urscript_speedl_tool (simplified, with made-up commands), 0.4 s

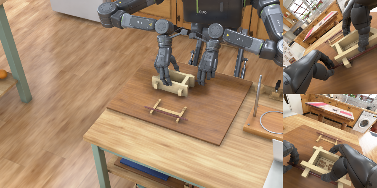R 66 1183 1452, 33 93 -18, -47 0 -88, 78, tips 15 0 124, 24 93 125, 6 93 125, -10 40 66, -22 39 59. L 195 1204 1436, -6 99 -12, 38 14 92, 4, tips 15 -36 124, 24 -54 126, 6 -56 125, -10 -43 56, -22 -42 51. Base. Camera 1251, -4 66 75, 100 6 0

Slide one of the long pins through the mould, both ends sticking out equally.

right: speedl(in_tool([-0.001, 0.000, 0.000, 0.00, 0.00, 0.00]), a=5)
right: rq_move(88)
right: set_thumb([-0.001, 0.002, -0.002])
right: set_index([0.000, 0.000, 0.000])
right: set_middle([0.000, 0.000, 0.000])
right: set_ring([0.000, 0.000, 0.000])
right: set_little([0.000, 0.000, 0.000])
left: speedl(in_tool([0.001, 0.001, 0.000, 0.00, 0.00, 0.00]), a=5)
left: rq_move(227)
left: set_thumb([-0.002, 0.013, 0.001])
left: set_index([0.000, -0.013, 0.001])
left: set_middle([0.000, -0.013, 0.001])
left: set_ring([0.000, 0.000, 0.000])
left: set_little([0.000, 0.000, 0.000])
set_base([0.000, 0.000, 0.000])
